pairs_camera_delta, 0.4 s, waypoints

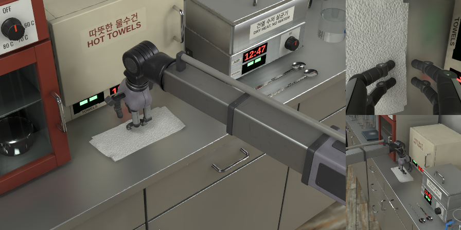R -118 7 1597, -17 59 79, -58 -71 40, 28, tips 18 -22 147, 18 22 147, -18 22 147, -18 -22 147. Camera 1908, -1 -76 -64

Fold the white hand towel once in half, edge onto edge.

position x=+0 y=+8 z=+6 rotation rx=-11.6 ry=+5.8 rz=-6.8 grip=+1 thumb thumb_x=+0 thumb_y=+0 thumb_z=+0 index index_x=+0 index_y=+0 index_z=+0 middle middle_x=+0 middle_y=+0 middle_z=+0 ring ring_x=+0 ring_y=+0 ring_z=+0
